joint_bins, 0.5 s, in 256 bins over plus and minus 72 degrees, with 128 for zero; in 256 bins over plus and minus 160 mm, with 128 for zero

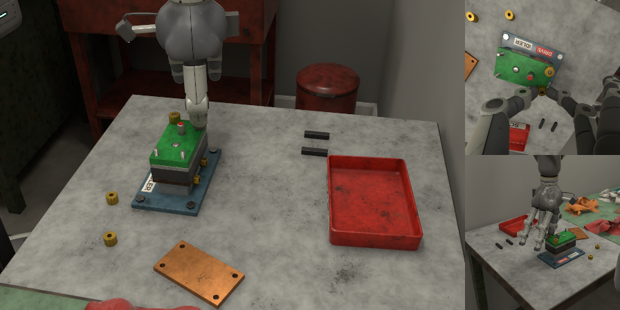R joints 15 29 27 119 -33 42 -96, 518 69 106, 0 0 -100, -38 93 0, 12, tips 0 -19 175, 30 111 168, 0 16 177, -30 111 167. Torso joints 770. Base. Camera 780 -533 512, -26 75 -60, 95 31 -3

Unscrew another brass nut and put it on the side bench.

132 129 133 128 124 130 109 0 128 128 128 128 122 132 128 128 128 128 119 133 128 128 128 128
